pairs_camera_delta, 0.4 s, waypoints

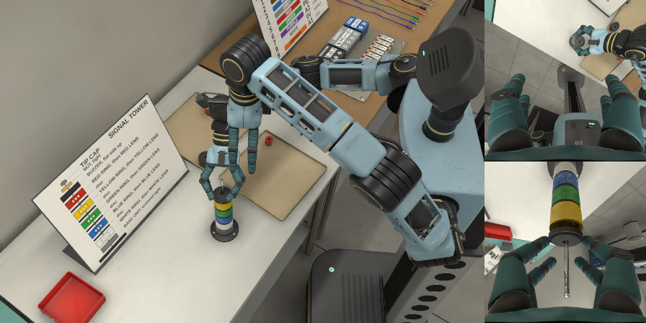R -54 84 1319, -7 97 25, 99 9 -6, 45, tips 18 -30 131, 19 31 131, -19 22 130, -19 -22 130. L 6 -43 1038, 0 58 81, 9 -81 58, 112, tips 19 66 131, 19 -66 131, -19 -66 131, -19 66 131. Base. Camera 1331, 0 -59 -81

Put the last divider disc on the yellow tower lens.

R: position x=+0 y=+7 z=+10 rotation rx=+0.1 ry=+0.0 rz=+0.1 grip=-15 thumb thumb_x=+0 thumb_y=+4 thumb_z=-1 index index_x=+0 index_y=-5 index_z=-1 | L: position x=+0 y=+0 z=+0 rotation rx=+0.0 ry=+0.0 rz=+0.0 | base forward=+0 left=+0 turn_left=+0.0
